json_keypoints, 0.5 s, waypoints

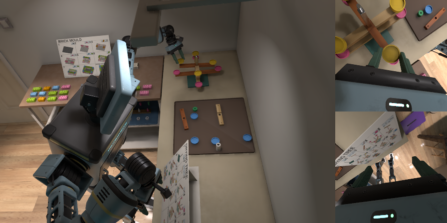R 431 -199 403, 0 0 -100, 0 -100 0, 110. L 128 790 196, 44 -22 -87, -42 -91 2, 47. Base. Camera 727 -471 1274, -35 56 -75, 91 39 -12
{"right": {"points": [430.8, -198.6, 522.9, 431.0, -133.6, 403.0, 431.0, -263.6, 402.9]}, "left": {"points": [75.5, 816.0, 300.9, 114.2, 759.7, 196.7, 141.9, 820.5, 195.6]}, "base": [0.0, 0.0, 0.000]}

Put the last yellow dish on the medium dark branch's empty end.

{"right": {"points": [430.7, -198.8, 523.1, 431.0, -133.8, 403.1, 430.9, -263.8, 403.0]}, "left": {"points": [75.6, 816.0, 282.6, 116.0, 763.4, 178.4, 140.5, 816.9, 177.4]}}
